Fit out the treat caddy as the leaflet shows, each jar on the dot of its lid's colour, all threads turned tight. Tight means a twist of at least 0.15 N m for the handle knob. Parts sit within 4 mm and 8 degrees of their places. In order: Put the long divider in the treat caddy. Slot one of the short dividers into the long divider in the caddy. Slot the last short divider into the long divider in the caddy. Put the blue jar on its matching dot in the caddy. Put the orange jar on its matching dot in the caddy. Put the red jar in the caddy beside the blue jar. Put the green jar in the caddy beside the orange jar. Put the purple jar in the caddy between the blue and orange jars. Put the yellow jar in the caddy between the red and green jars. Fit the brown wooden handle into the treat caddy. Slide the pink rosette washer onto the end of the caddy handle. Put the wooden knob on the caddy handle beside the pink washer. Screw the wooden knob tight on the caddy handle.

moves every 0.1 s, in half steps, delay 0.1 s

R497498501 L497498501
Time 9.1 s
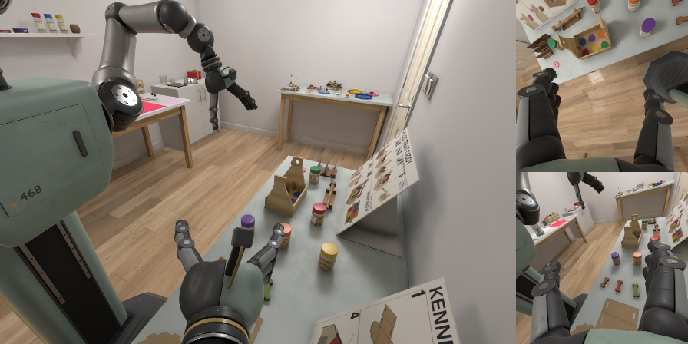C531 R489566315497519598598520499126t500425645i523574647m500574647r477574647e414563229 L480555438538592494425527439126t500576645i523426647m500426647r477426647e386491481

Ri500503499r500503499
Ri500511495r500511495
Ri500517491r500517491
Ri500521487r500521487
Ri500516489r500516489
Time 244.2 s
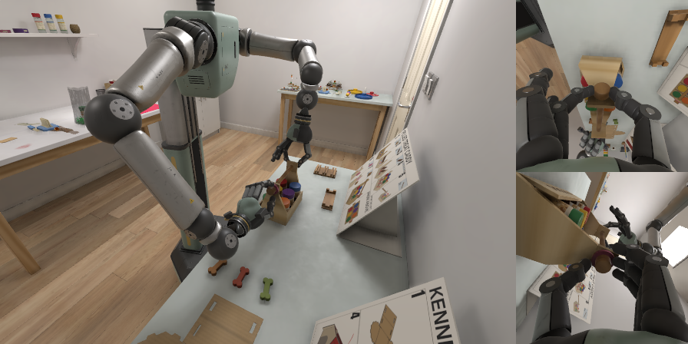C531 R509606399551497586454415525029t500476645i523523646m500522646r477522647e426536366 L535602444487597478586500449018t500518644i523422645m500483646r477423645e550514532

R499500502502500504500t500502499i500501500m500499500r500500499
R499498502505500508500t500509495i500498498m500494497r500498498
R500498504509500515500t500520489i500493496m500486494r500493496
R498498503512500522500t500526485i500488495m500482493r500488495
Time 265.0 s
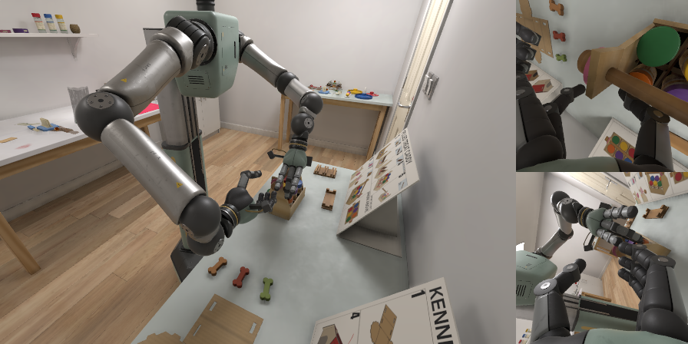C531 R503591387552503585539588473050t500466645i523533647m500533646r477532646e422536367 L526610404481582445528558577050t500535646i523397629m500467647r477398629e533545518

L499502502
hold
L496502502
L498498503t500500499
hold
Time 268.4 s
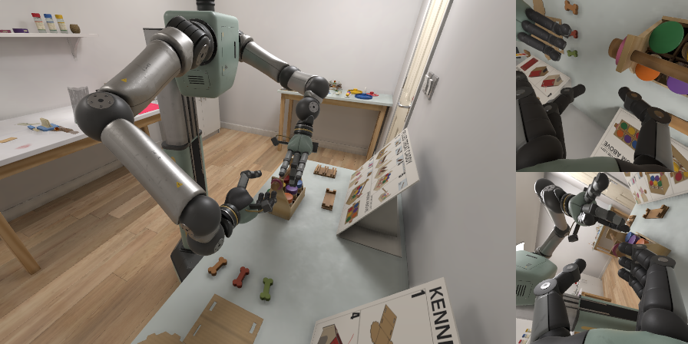C531 R503591387552503585540588473050t500466645i523533647m500533646r477532646e422536367 L528596403481582445528558577050t500535645i523397629m500467647r477398629e535538516

hold
hold
L502484513
L504466524
L509448536
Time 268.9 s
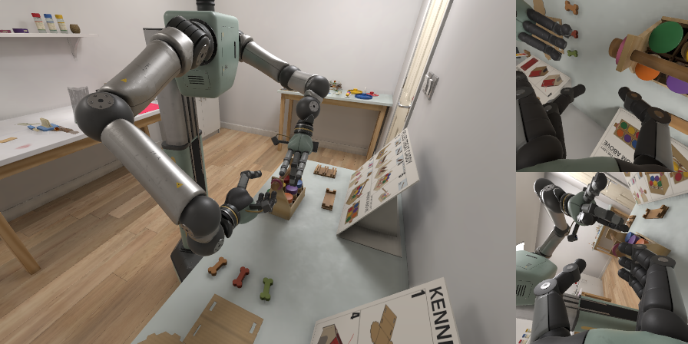C531 R503591387552503585540588473050t500466645i523533647m500533646r477532646e422536367 L529595403481582445528558577050t500535645i523397629m500467647r477398629e536538517

L513438543
L513440541
L509448536e524472526
L506462525e521468520
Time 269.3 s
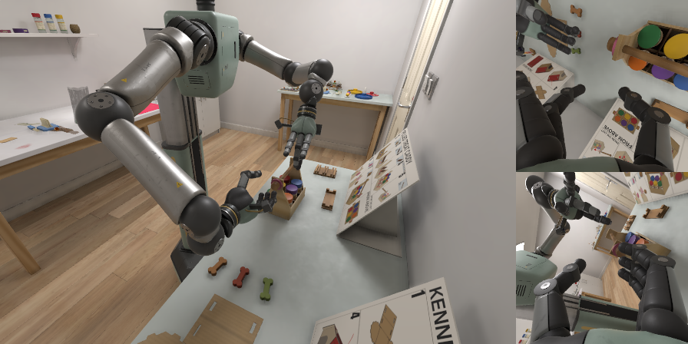C531 R503591387552503585539588473050t500466645i523533647m500533646r477532646e422536367 L532583411481581445528558577050t500535645i523397629m500467647r477398629e541535523

L504476516500500500500e513476513
Le505488503
L500498504
hold
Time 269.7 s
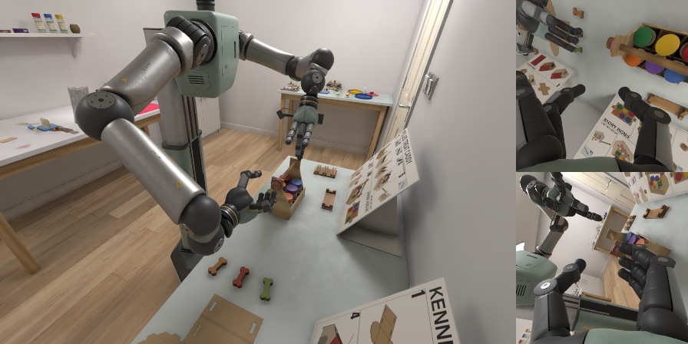C531 R503590387552503585540588473050t500466645i523533647m500533646r477532646e422536367 L533578415481581445528558577050t500535645i523397629m500467647r477398629e544530527

L498496503
hold
hold
hold
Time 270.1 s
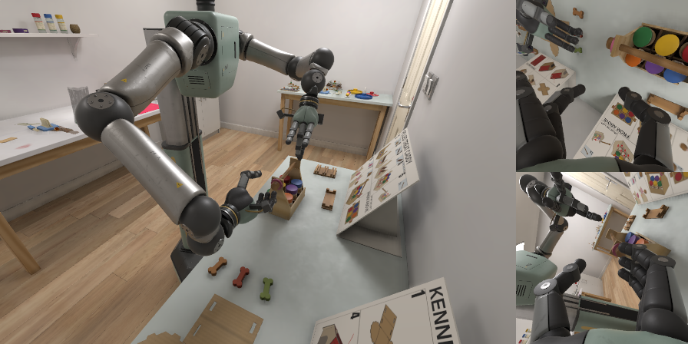C531 R503591387552503585539588473050t500466645i523533647m500533646r477532646e422536367 L533578415481581445528558577050t500535645i523397629m500467647r477398629e544530527

hold
hold
hold
hold
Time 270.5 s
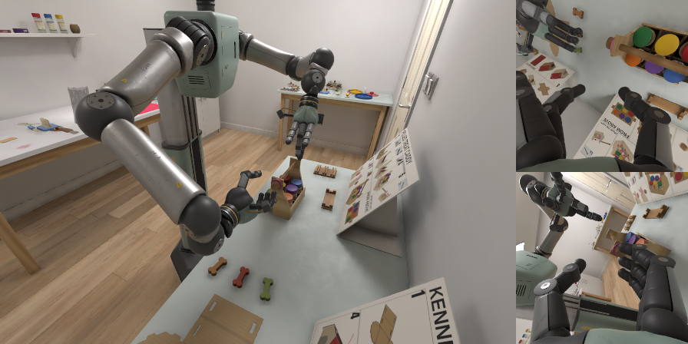C531 R503591387552503585539588473050t500466645i523533647m500533646r477532646e422536367 L533578415481581445528558577050t500535645i523397629m500467647r477398629e544530527

hold
hold
hold
hold
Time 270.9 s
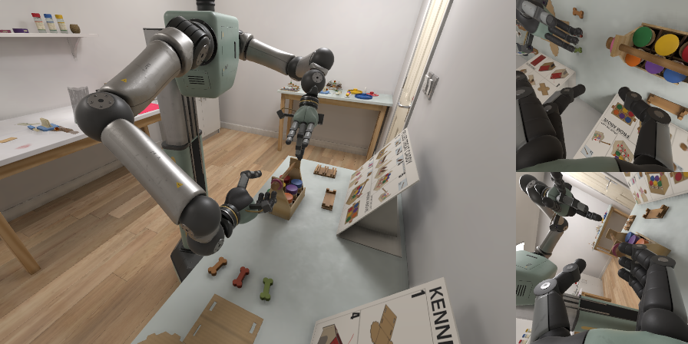C531 R503591387552503585539588473050t500466645i523533647m500533646r477532646e422536367 L533578415481581445528558577050t500535645i523397629m500467647r477398629e544530527

done
